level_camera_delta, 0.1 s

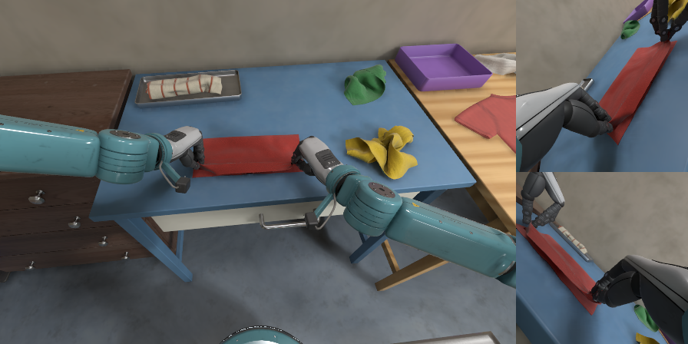R 95 447 354, -20 83 52, -30 -55 78, 0, tips 15 42 124, 23 49 125, 4 50 126. L -142 452 356, 6 98 18, -33 19 -93, 0, tips 14 -36 126, 21 -50 125, 4 -52 126. Base. Head -6 54. Camera 1264, 0 81 58, 100 0 0

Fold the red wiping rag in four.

R500505502499500499501t502517493i497488495m501494497 L500506501497500501500t503479493i499511495m500505497 B500500500
